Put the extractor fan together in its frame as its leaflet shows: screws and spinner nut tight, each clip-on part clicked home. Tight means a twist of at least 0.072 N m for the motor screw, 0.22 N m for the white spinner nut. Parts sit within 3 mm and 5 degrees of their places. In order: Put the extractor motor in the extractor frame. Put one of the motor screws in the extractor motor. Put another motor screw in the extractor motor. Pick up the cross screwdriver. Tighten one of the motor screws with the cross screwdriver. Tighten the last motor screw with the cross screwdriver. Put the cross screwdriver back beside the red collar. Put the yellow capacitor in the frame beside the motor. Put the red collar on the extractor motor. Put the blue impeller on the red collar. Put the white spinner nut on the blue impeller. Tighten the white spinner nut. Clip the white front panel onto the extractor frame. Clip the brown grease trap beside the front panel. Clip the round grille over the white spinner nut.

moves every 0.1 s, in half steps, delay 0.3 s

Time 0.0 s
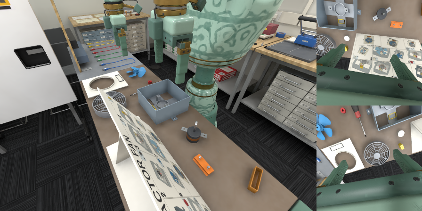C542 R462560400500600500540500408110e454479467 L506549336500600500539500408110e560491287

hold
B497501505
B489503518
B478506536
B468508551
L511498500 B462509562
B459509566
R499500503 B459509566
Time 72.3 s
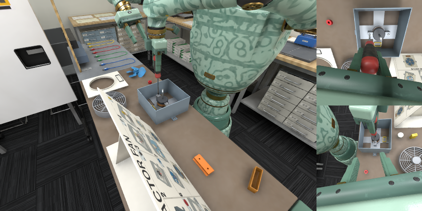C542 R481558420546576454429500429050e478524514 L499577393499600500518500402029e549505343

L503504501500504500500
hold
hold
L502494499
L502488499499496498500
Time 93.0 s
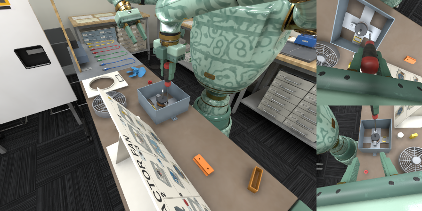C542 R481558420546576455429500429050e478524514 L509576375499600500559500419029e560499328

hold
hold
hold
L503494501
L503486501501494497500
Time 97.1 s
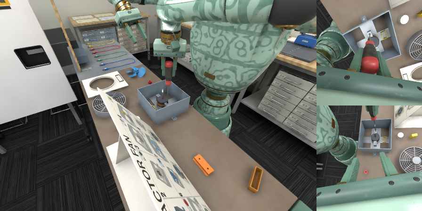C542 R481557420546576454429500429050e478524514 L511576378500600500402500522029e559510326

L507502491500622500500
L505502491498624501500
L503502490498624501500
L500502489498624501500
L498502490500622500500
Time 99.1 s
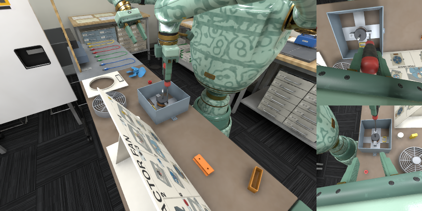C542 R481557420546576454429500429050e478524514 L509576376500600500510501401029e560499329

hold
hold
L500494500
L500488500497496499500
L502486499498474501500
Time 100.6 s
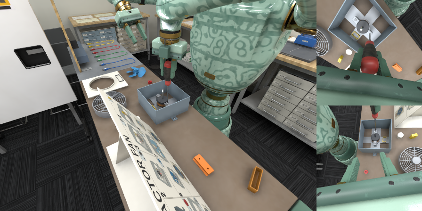C542 R481557420546576454429500429050e478524514 L510575374500600500591500459029e561498327

L510500504500380500500
L509500507500382500500
L507498508502382499500
L506498509503380501500
L504498509501380502500
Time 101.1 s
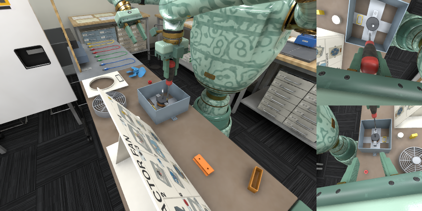C542 R481558420546576455429500429050e478524514 L513575374500600500578500562029e562499326

L502500510500380500500
L500500511502380499500
L498500512502380499500
L495498509500380500500
L492498507500380500500
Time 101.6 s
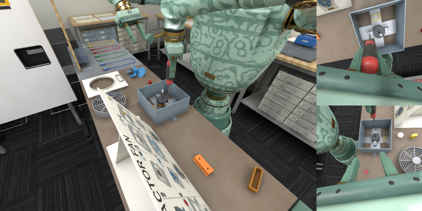C542 R481558420546576455429500429050e478524514 L513575376500600500482500598029e561501325

L492498507500384500500
L493498505500402500500
L494498502500426500500
L498500501500458500500
hold
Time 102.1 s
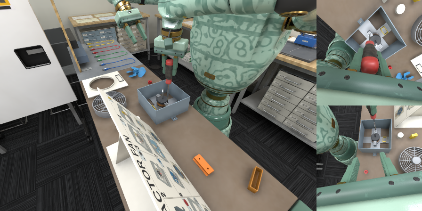C542 R481558420546576455429500429050e478524514 L512574379500600500405500533029e560505326

hold
hold
L502506499
L502514499500504500500
L502512499500526500500
L506504500500554500500
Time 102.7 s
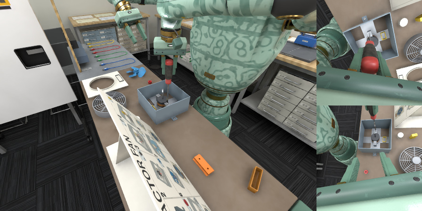C542 R481558420546576455429500429050e478524514 L511574379500600500400500507029e559506326

L508502499500584500500
L509502496500608500500
L509502494500620500500
L508502493498622501500
L507502491498622501500
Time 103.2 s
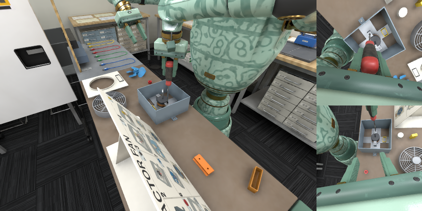C542 R481557420546576454429500429050e478524514 L512576378500600500409500541029e559506326

L504502490500616500500
L501502493500590500500
L500502496500560500500
L501502497500544500500
L500502496500542500500
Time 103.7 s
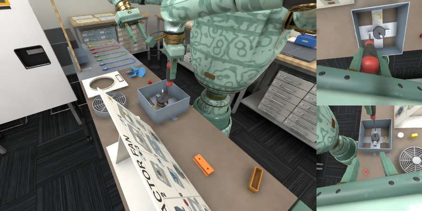C542 R481558420546576454429500429050e478524514 L514576376500600500492500600029e561502325

L500502496500540500500
L500502496500546500500
L499502496498572501500
L495502493498602501500
L493502494498618501500
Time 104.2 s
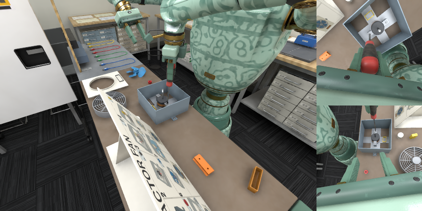C542 R481558420546576454429500429050e478524514 L513576375500600500536500593029e562501325

L491502495498622501500
L492502497498622501500
L491502499500620500500
L490502502498622501500
L491502504498622501500
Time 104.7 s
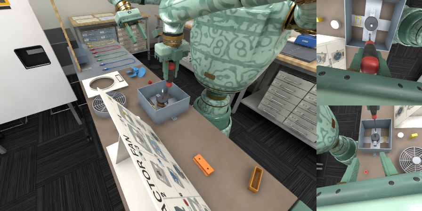C542 R481558420546576455429500429050e478524514 L512576374500600500595500532029e562500326

L493502505498620501500
L494502507498622501500
L495502509500622500500
L497502510500618500500
L499502509498600501500
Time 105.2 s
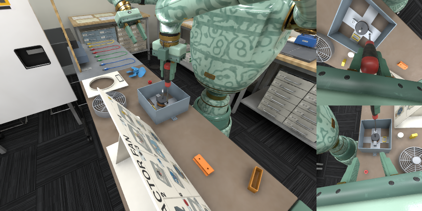C542 R481558420546576454429500429050e478524514 L510577374500600500573500431029e560499328

L501502508498576501500
L501502504500544500500
hold
hold
hold
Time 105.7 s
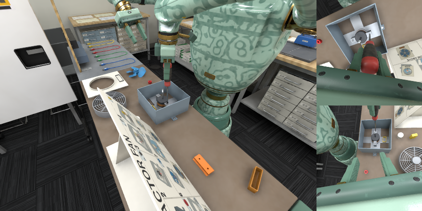C542 R481557420546576454429500429050e478524514 L509577377500600500488500401029e559498330

L501494502
L500488500500496500500
L501488497500474500500
L500492496502446499500
L501496493502416499500
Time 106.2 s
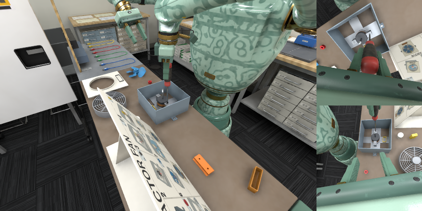C542 R481558420546576455429500429050e478524514 L509576377500600500481500402029e559498330

L503500490502394499500
L505500491500384500500
L508498493500380500500
L509498494502380499500
L509498494503380501500
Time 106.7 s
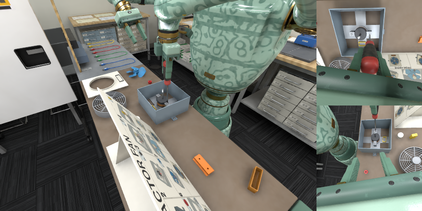C542 R481558420546576454429500429050e478524514 L509575375500600500537500407029e560497329

L509498496502380499500
L511498500500380500500
L512500502500380500500
L510498504500380500500
L509498507502382499500
